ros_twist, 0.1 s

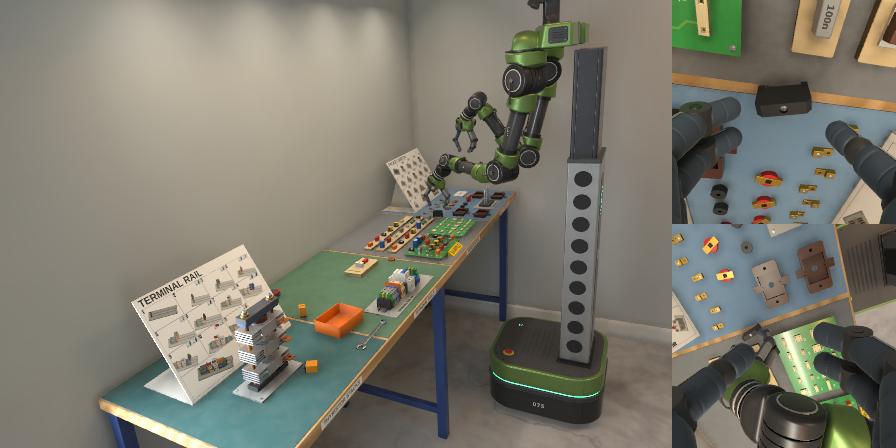R 426 -159 330, 0 0 -100, -97 26 0, 40, tips 0 -29 146, 12 28 147, -12 28 147. L 543 -69 72, 4 -17 -99, 100 6 3, 58, tips 0 38 146, 12 -38 147, -12 -37 147. Base. Camera -293 2187 779, 51 -80 -31, -85 -51 -10

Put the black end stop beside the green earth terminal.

right_twist: {linear: {x: 0.000, y: 0.000, z: 0.000}, angular: {x: 0.00, y: 0.00, z: 0.00}}
right_gripper: {position: 0.041}
right_thumb: {thumb_x: 0.000, thumb_y: 0.000, thumb_z: 0.000}
right_index: {index_x: 0.000, index_y: 0.000, index_z: 0.000}
right_middle: {middle_x: 0.000, middle_y: 0.000, middle_z: 0.000}
left_twist: {linear: {x: -0.002, y: 0.004, z: -0.053}, angular: {x: 0.00, y: 0.00, z: 0.00}}
left_gripper: {position: 0.059}
left_thumb: {thumb_x: 0.000, thumb_y: 0.000, thumb_z: 0.000}
left_index: {index_x: 0.000, index_y: 0.000, index_z: 0.000}
left_middle: {middle_x: 0.000, middle_y: 0.000, middle_z: 0.000}
cmd_vel: {linear: {x: 0.000, y: 0.000}, angular: {z: 0.00}}
